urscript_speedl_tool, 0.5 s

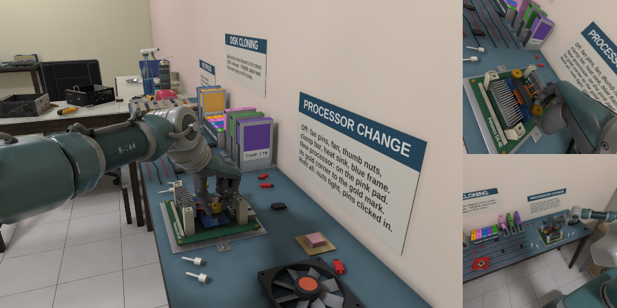R -39 362 599, 1 100 0, 65 -1 76, 18, tips 13 31 123, 24 64 125, 6 63 125, -10 43 56, -22 42 51. Base. Camera 429, 0 38 92, 100 1 0

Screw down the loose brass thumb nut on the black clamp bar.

speedl(in_tool([0.001, 0.000, 0.000, 0.00, 0.00, 0.62]), a=5)
rq_move(247)
set_thumb([0.000, 0.000, 0.000])
set_index([0.000, 0.000, 0.000])
set_middle([0.001, 0.002, 0.001])
set_ring([0.000, 0.000, 0.000])
set_little([0.000, 0.000, 0.000])
set_base([0.000, 0.000, 0.000])
